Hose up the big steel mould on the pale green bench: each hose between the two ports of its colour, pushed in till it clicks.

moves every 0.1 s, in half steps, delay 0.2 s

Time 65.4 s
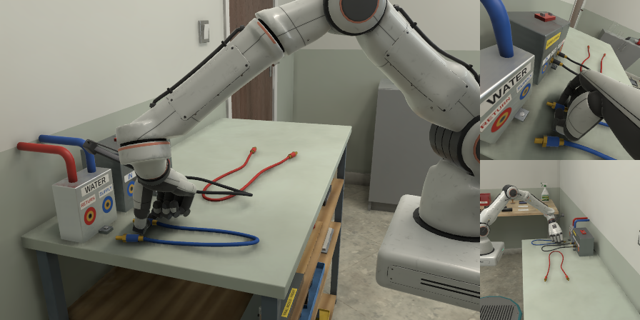C518 R446606466474596509533500595000t525551653i527581656m509562601r486557590l470556581e544490438

Rm500500496r500500496l501501497
Rm500500496r500501496l500501497
Rm500500496r500501496l500500497
R502490501m500500496r499501496l500501497
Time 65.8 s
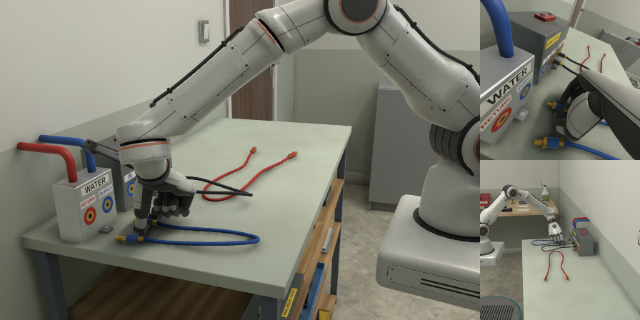C518 R446605466474596509533500595000t524552653i526580656m509562595r486557585l470558577e544490438

R503476503m500501496r499501497l500501497
R507456511502502499500
R510436522505502497500m500502498r500502498l500501498
R516440543509504497500
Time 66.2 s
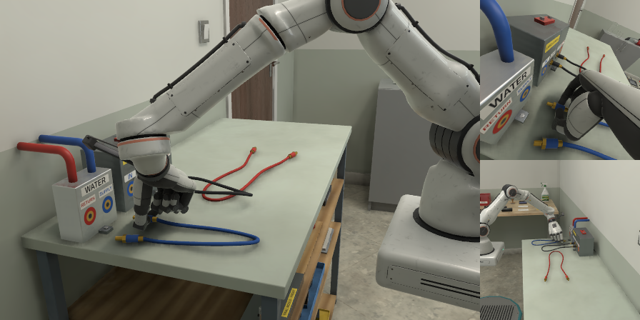C518 R447601467474596510533499594000t524552653i526580656m509563590r486558581l469559573e546488439

R527470569514506494500
R524500574517506493500r499502499
R507510561514504496500
R497508539
